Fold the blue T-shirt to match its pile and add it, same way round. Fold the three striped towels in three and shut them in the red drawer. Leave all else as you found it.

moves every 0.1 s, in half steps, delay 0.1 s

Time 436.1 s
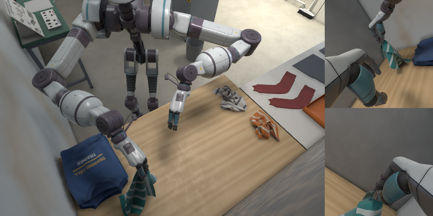C555 R482708315522593469553462424000t522544654i530561654m507561653e362684416 L515719381493595470521531593056t521481653i530404655m506404654e622679487

hold
hold
hold
hold
hold
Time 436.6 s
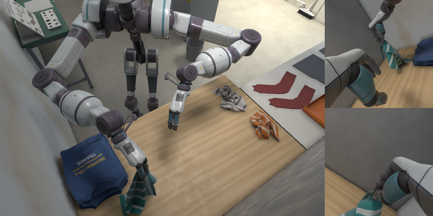C555 R482708315522593469553462424000t522544654i530561654m507561653e362684416 L515719381493595470521531593056t521481653i530404655m506404654e622679487

hold
hold
hold
hold
hold
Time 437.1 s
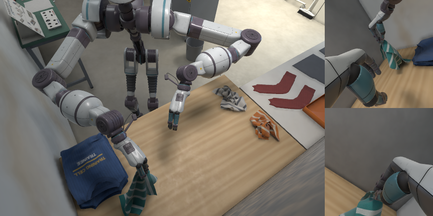C555 R482708315522593469553462424000t522544654i530561654m507561653e362684416 L515719381493595470521531593056t521481653i530404655m506404654e622679487

hold
hold
hold
hold
R498500500
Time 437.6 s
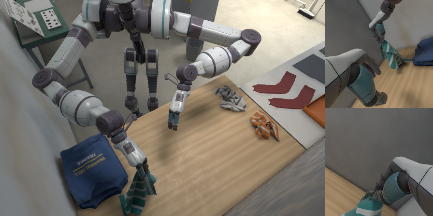C555 R482708315522593469553462424000t522544654i530561654m507561653e362684416 L515719381493595470521531593056t521481653i530404655m506404654e622679487

R494500499 B500500501
R490500499500502500500 B500500503
R486500497 B499500505
R482500496500502500500 B499501506
R476500496500504500500 B499501507
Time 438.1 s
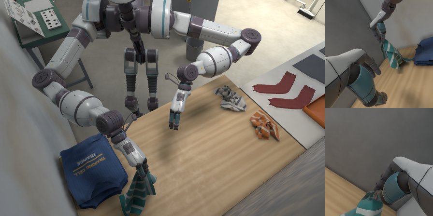C555 R481709315522593469553462424000t522544654i530561654m507561653e361684416 L517719382493595470521531593056t521481653i530404655m506404654e622679488

R471500495 B498501508
R467500493500504500500 B498501510
R463498493500504500500 B498501511
R459498494500506500500 B498501512
R455500492500506500500 B498501513
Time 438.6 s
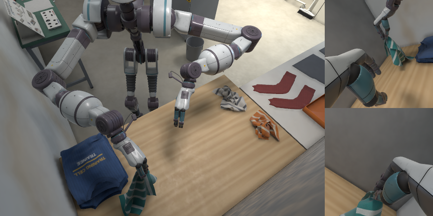C555 R481708315522593469553462424000t522544654i530561654m507561653e361685416 L523719385494595470517531594056t521481653i530404655m506404654e624679494

R453500492500506500500e471494511 B498501514
R449500489500506500500e467490511 B497501516
R445498489500506500500 B497502517
R441500491502508500500 B497502518
R439498490500508500500 B497502518
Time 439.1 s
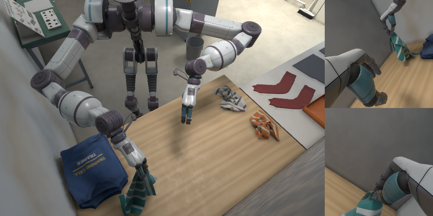C555 R481709315522593469553462424000t522544654i530561654m507561653e360684415 L532719390496595470512531594056t521481653i530404655m506404654e627679505

R435502488500508502500 B497502520
R430502486500508502500 B497502521
R428498487500508500500e455494518 B496502521
R426500487500510500500e454494520 B496502522
R424498487500510500500e454496520 B496502523
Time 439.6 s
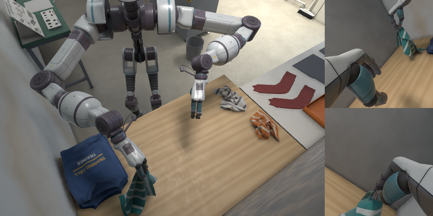C555 R481709315521593469553462424000t522544654i530561654m507561653e360685414 L544719398498595469505531595056t521481653i530404655m506404654e630679519

R424498487500510500500e454498522 B496502524
R420502485500510500500e452500523 B496502524
R420498485500510500500e450498523 B496502524
R418502485502510500500e450498523 B496502524
R416500486500510500500e450496525 B496502525
